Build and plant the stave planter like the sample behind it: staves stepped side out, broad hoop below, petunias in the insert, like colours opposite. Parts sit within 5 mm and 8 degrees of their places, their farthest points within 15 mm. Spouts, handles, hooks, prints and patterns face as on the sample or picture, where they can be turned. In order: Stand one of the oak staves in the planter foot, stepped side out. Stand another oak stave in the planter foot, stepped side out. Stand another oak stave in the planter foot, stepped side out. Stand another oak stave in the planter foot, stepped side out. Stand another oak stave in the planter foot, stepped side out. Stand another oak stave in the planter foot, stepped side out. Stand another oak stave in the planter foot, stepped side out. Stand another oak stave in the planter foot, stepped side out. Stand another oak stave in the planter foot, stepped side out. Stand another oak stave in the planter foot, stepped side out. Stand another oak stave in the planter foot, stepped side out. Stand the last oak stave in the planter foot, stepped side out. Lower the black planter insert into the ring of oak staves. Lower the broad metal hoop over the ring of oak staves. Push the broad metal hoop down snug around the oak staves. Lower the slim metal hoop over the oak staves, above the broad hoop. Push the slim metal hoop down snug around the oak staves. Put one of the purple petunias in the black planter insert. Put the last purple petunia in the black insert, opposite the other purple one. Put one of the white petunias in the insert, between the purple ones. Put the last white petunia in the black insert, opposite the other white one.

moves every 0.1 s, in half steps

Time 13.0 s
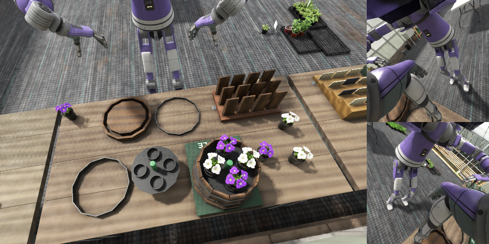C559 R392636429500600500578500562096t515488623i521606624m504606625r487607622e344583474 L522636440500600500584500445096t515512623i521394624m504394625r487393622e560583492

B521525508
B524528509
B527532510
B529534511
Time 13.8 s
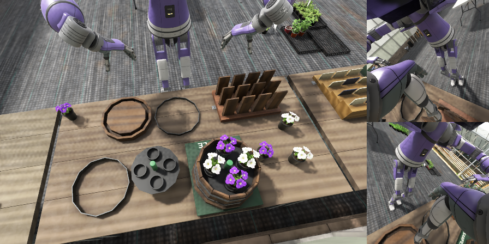C559 R430636405500600500574500567096t515488623i521606624m504606625r487607622e378583447 L559636424500600500587500451096t515512623i521394624m504394625r487393622e594583479

L500500500 B529535511
B528533511
B526531510
B523527509
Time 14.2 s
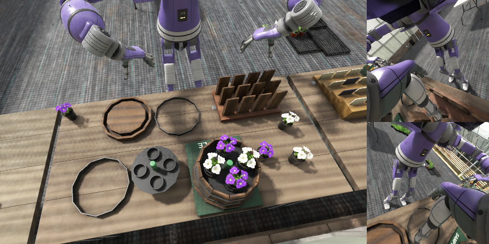C559 R450636393500600500572500570096t515488623i521606624m504606625r487607622e397583434 L578637417500600500588500453096t515512623i521394624m504394625r487393622e611583473

B520524508
B516519506
B512514504
B508509503
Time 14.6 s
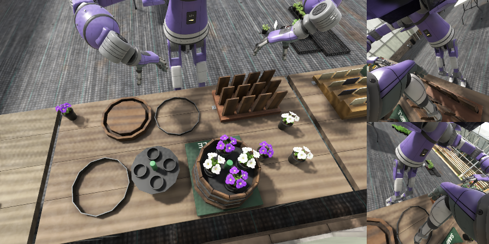C559 R463636387500600500570500571096t515488623i521606624m504606625r487607622e409583427 L590637413500600500589500455096t515512623i521394624m504394625r487393622e622583470

hold
hold
hold
hold
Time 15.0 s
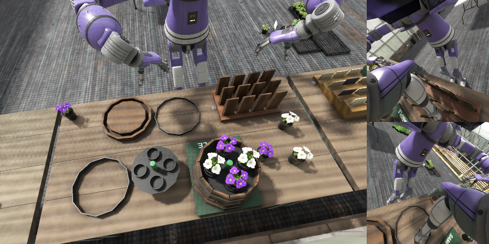C559 R464636386500600500570500571096t515488623i521606624m504606625r487607622e410583426 L591636413500600500589500455096t515512623i521394624m504394625r487393622e623583469

hold
hold
hold
hold
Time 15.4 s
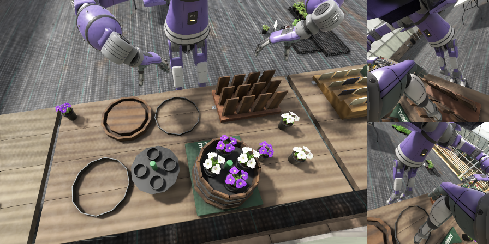C559 R464636386500600500570500571096t515488623i521606624m504606625r487607622e410583426 L591637413500600500589500455096t515512623i521394624m504394625r487393622e623583469

R519506507500494500500t500504501i500496501m500496500r500496500 L503506503500508500500t500496501i500504501m500504500r500505500
R542514515500486500500t500510501i500490501m500490500r500490500 L508516506500516500500t500490501i500510501m500510500r500510500
R569522524500478500500t500511501i500488501m500488500r500488500 L515526510500526500500t500490501i500512501m500512500r500512500
R586526531500472500500t500512500i500488500m500488500r500488500e548500465 L520530513500532500500t500488500i500512500m500512500r500512500
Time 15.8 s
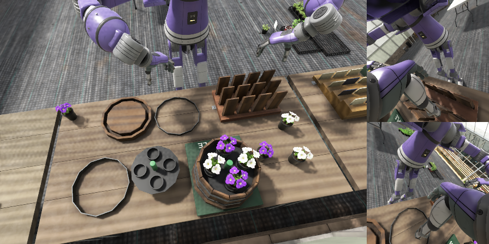C559 R472639389500600500563500578085t515497624i521596626m504597625r488597622e414583423 L593640414500600500584500445085t515503624i521404626m504403625r488403622e623584468

R593526533500470500500t500512500i500489500m500488500r500488500e558498462 L520532513500534500500t500488500i500511500m500512500r500512500
R593524533500470500500t500512500i500489500m500488500r500488500e564502463 L519534515500536500500t500488500i500511500m500512500r500512500
R593522533500472500500t500513500i500489500m500488500r500488500e569506465 L519532515500534500500t500487500i500511500m500512500r500512500
R593522533499474498500t500512500i500489500m500488500r500488500e574506468 L521532515500534500500t500488500i500511500m500512500r500512500
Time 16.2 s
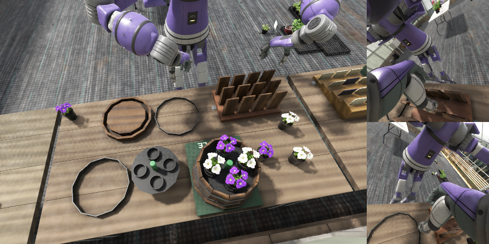C559 R493644396499600500544500590056t515511624i521582626m504582625r488582622e428584414 L597647417499600500567500426056t515489624i521418626m504418625r488418622e622587466

R593524533499474498500t500510500i500488500m500488500r500488500e579506471 L521534515502534499500t500490500i500512500m500512500r500512500
R593524533500474500500t500509500i500489500m500489500r500489500e586510473 L521534515501534498500t500491500i500511500m500511500r500510500
R593524533500472500500t500508500i500494500m500495500r500495500e591514478 L521532515499534498500t500492500i500506500m500505500r500505500
R591524534499472498500t500503500i500497500m500496500r500497500e595516483 L519532515500534500500t500497500i500503500m500504500r500503500
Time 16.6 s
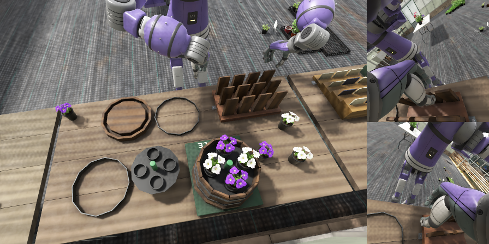C559 R513650403499600500525500597030t515523624i521568626m504569625r488569622e447586408 L602654421500600500545500411031t515477625i521432626m504431625r488431622e621589465

R593526533499472498500m500499500e599520490 L517534514500536500500t500497500
R593530533500472500500t500503499i500496499m500497499e605524496 L516536512500536500500t500497499i500504499m500502499
R586534531500470500500t500502500i500499500m500499500e606526507 L513538509500530500500t500498500i500501500m500501500
R581540528499468498500t500504499i500498499e604530514 L508542506500524500500
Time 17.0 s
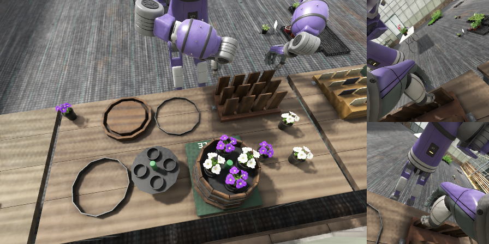C559 R533656410499600500503500600025t515526624i521566625m504567625r488568622e470591407 L605662423500600500521500402025t515473624i521434625m504433625r488432622e621592464

R567548524499470498500t500500501i500502500e591536519 L503548503m500499500
R546554516500478500500e566548518 L501552502500504500500t500498500i500503500m500502500r500503500
R523552508500488500500e535550513 L499540498t500495500i500506500m500505500r500505500
R506554505t500503500i500498501m500497500r500497500e511552509 L500532500t500495500i500506500r500505500
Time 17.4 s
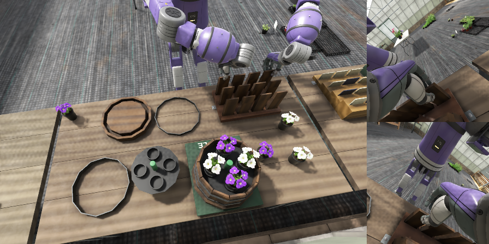C559 R544668414499600501486499599026t515526625i521567625m504567625r488568622e485601411 L606672424499600500515500401021t515472624i521436626m504435625r488434622e620596463

R500542500t500507499i500496500m500495500r500495500e500544506 L500516500t500495500i500506500m500505500r500505500
R499530498i500495500m500495500r500495500e497534505 Lt500496500i500506500m500505500r500505500
R500518500t500505500i500494500m500495500r500495500e499520502 Lt500496500i500506500m500505500r500505500
Rt500503500i500495500m500495500r500495500e498506501 Lt500495500i500507500m500505500r500505500
